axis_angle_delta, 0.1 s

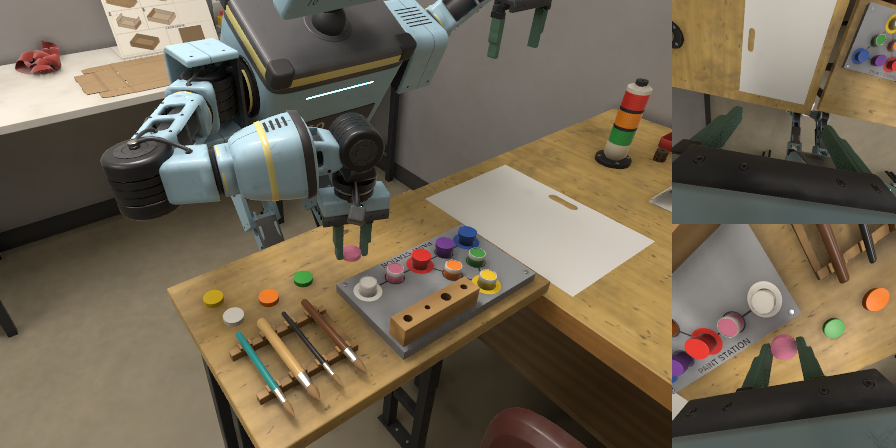R 456 -171 65, -1 -1 -100, -34 -94 1, 34. L 367 285 316, 0 0 -100, 0 -100 0, 110. Base. Camera 990 -563 610, -67 45 -59, 56 83 0

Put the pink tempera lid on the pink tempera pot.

right position: 4.1 3.5 1.1; rotation: 0.27 -0.96 0.03 0.4; gripper: 2.4
left position: 0.0 0.0 0.0; rotation: -1.00 -0.06 0.00 0.1
base: 0.0 0.0 0.0
